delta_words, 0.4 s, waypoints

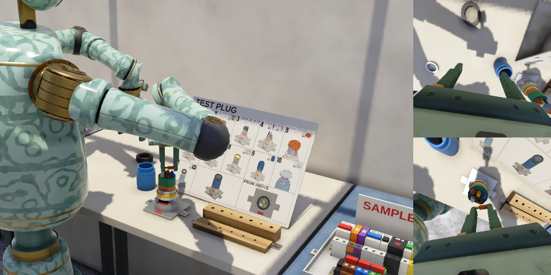R -93 602 1298, 0 100 0, 99 0 13, 24. L -228 597 1529, 1 100 1, 79 0 -61, 85. Base. Camera 748, 1 37 93, 100 -2 0

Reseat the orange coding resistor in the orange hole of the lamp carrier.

R right 5 up 20 near 6 cw 4 close 2 L right 0 B500500500
